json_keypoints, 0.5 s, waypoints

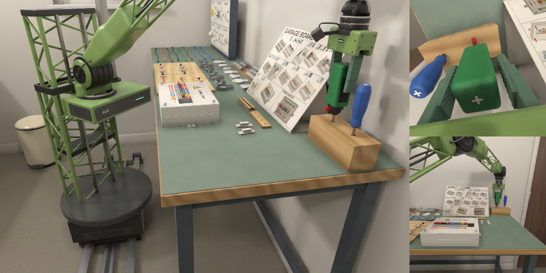R 1066 -14 167, -1 0 -100, -69 73 1, 58. Base. Camera 1152 -794 377, -48 76 -45, 84 54 0
{"arm": {"points": [1066.8, -14.0, 287.4, 1092.7, -41.7, 167.1, 1039.3, 14.6, 167.7]}, "base": [0.0, 0.0, 0.000]}

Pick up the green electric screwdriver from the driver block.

{"arm": {"points": [1066.0, -14.9, 284.8, 1084.6, -33.1, 164.6, 1047.6, 5.8, 165.0]}}
